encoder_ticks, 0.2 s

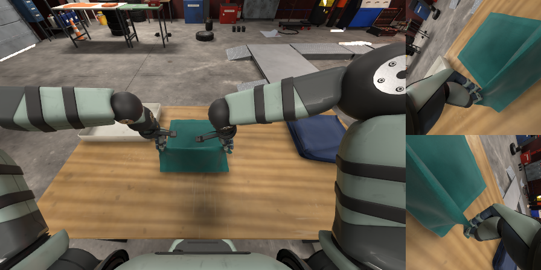R joints 137 6 52 111 62 -16 2, 446 -92 920, -30 -22 -93, 95 -7 -29, 0, tips 12 32 105, 18 43 106, 2 43 107, -10 38 102. L joints 135 32 54 119 61 -8 -7, 449 156 922, -29 -1 -96, -96 -1 29, 0, tips 12 -31 105, 18 -43 106, 2 -39 106, -11 -39 102. Torso joints 649. Base. Head 0 50. Camera 131 0 1377, 64 0 -77, 0 -100 0
3610,2121,2645,3306,2759,1864,2073,0,12,32,105,18,43,106,2,43,107,-10,38,102,3589,2417,2657,3401,2740,1956,1964,0,12,-31,105,18,-43,106,2,-39,106,-11,-39,102,649,0,0,2048,2046,2616

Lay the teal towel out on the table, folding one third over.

3562,2106,2612,3228,2739,1850,2023,0,16,60,91,15,26,98,4,32,101,-10,38,102,3541,2389,2637,3318,2720,1933,1914,0,16,-57,93,16,-26,98,4,-31,100,-11,-39,102,649,0,0,2048,2045,2614
